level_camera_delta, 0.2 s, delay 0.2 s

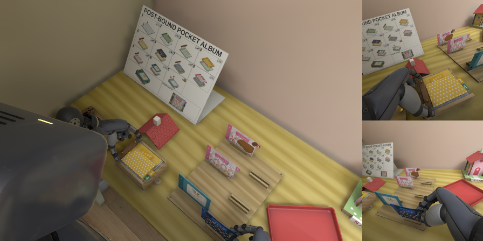R 156 800 226, -49 75 45, 68 0 73, 0, tips 15 40 124, 23 52 125, 6 50 125, -10 41 57, -21 40 52. L -155 828 504, 29 92 -26, -66 0 -75, 57, tips 15 2 124, 15 -97 125, 7 -45 62, -10 -43 56, -22 -42 51. Base. Camera 896, 2 80 60, 100 -2 0

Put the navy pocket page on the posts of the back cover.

R513482494483503512500t502514495i498494498m499493497r499501499l500502498 L500491500500500500510t500507499i500494500m500500503r500501502l500501502 B500500500
